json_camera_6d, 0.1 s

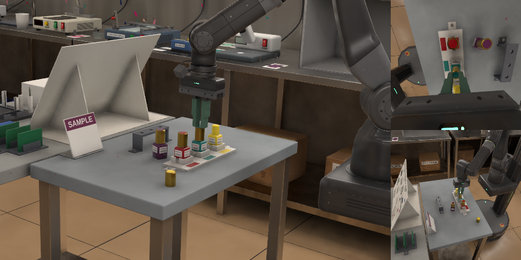R 12 -19 1676, -5 96 27, -82 -19 54, 14. Base. Camera 1330, 4 -96 -27
{"arm": {"position": [0.012, -0.019, 1.676], "rotation": [-0.569, 0.196, -0.798, -0.821, -0.192, 0.538], "gripper": 0.014}, "base": [0.000, 0.000, 0.000]}

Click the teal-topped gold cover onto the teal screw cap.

{"arm": {"position": [0.013, -0.014, 1.678], "rotation": [-0.571, 0.198, -0.797, -0.820, -0.187, 0.541], "gripper": 0.014}, "base": [0.000, 0.000, 0.000]}
